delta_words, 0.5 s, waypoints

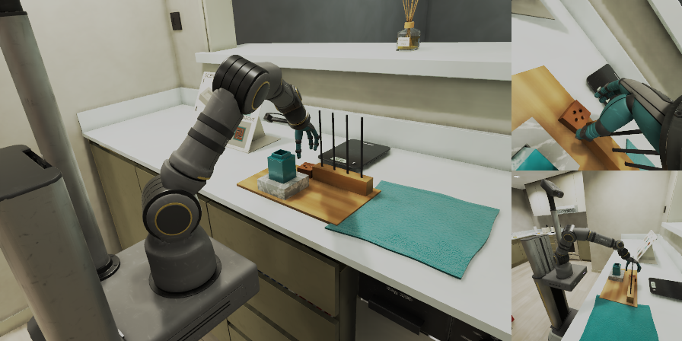R 117 418 1023, -1 100 0, 63 1 78, 66, tips 13 0 105, 18 79 105, 3 78 105. Base. Camera 1416, -4 42 91, 100 9 0

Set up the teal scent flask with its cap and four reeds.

R right 4 down 63 away 4 ccw 1 tipright 1 open 1t500500500i500500500m500500500
